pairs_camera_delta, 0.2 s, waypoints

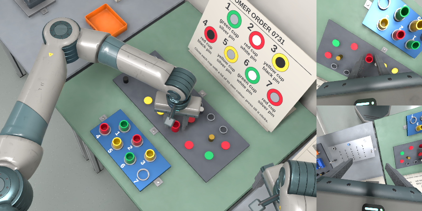R 271 259 1049, -1 45 89, -30 -85 43, 128. L 55 61 1356, -1 45 89, -99 -16 7, 42. Camera 1267, 1 -45 -89

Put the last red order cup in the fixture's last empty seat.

R: position x=+0 y=+0 z=+0 rotation rx=+0.1 ry=+0.1 rz=+0.0 | L: position x=+0 y=+0 z=+0 grip=-23
